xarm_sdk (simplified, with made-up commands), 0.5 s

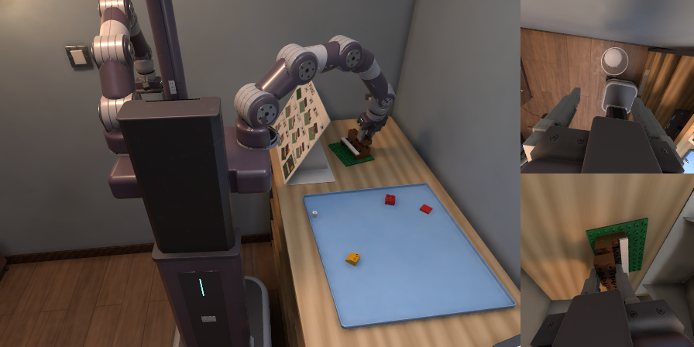R 357 -608 92, 31 9 -95, -28 96 0, 30. L 477 225 196, 0 0 -100, 0 -100 0, 94. Base. Camera -866 -194 886, 79 0 -62, -3 -100 -4
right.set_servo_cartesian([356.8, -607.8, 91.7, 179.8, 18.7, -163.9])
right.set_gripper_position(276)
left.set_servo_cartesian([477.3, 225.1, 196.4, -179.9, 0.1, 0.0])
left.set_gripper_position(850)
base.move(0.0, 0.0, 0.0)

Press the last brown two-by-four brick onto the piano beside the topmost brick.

right.set_servo_cartesian([358.4, -606.9, 72.4, 180.3, 18.7, -163.3])
right.set_gripper_position(0)
left.set_servo_cartesian([477.2, 225.0, 196.5, -179.9, 0.1, 0.0])
